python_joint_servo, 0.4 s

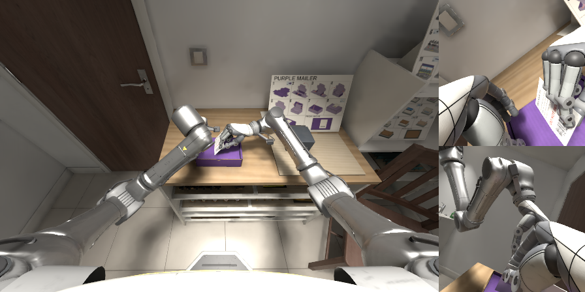R joints 35 22 -19 84 110 -80 -59, 575 -10 937, -27 65 -70, -1 73 68, 0, tips 18 46 131, 18 56 133, 7 48 68, -11 47 60. L joints 33 17 -39 116 8 -101 51, 606 71 956, 1 -3 -100, -100 3 -1, 36, tips 14 -25 134, 25 -77 135, 6 -77 135, -11 -77 131. Torso joints 777. Base. Head 0 50. Camera 134 0 1471, 64 0 -77, 0 -100 0
right.servo_j([0.605, 0.384, -0.340, 1.463, 1.925, -1.391, -1.026])
right.gripper.move(0.000)
right.move_thumb(0.018, 0.046, 0.131)
right.move_index(0.018, 0.056, 0.133)
right.move_middle(0.007, 0.048, 0.068)
right.move_ring(-0.011, 0.047, 0.060)
left.servo_j([0.579, 0.302, -0.684, 2.027, 0.148, -1.762, 0.895])
left.gripper.move(0.036)
left.move_thumb(0.014, -0.025, 0.134)
left.move_index(0.025, -0.077, 0.135)
left.move_middle(0.006, -0.077, 0.135)
left.move_ring(-0.011, -0.077, 0.131)
torso.move(0.777)
base.move(0.000, 0.000, 0.000)
head.move(0.002, 0.871)

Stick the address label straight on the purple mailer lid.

right.servo_j([0.592, 0.388, -0.334, 1.423, 1.928, -1.414, -1.073])
right.move_thumb(0.021, 0.077, 0.114)
right.move_index(0.027, 0.022, 0.109)
left.servo_j([0.586, 0.261, -0.725, 1.949, 0.111, -1.714, 0.916])
left.gripper.move(0.035)
left.move_middle(0.006, -0.076, 0.135)
head.move(0.005, 0.870)
